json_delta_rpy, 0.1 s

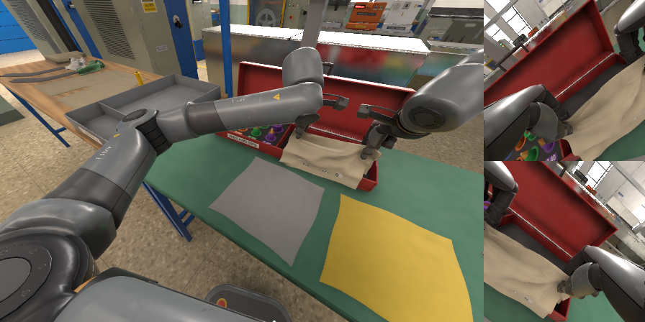R 531 -231 113, 0 0 -100, 96 -29 0, 0, tips 16 42 124, 24 56 125, 6 56 125, -14 43 57. L 584 -56 114, -1 -1 -100, -96 28 1, 0, tips 16 -36 124, 24 -51 125, 6 -51 125, -14 -43 57. Base. Head 14 46. Camera 129 20 417, 68 17 -72, 25 -97 0

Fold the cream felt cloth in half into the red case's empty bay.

{"right": {"position": {"x": -1.5, "y": 0.3, "z": -5.7}}, "left": {"position": {"x": -1.6, "y": 0.0, "z": -5.9}}}
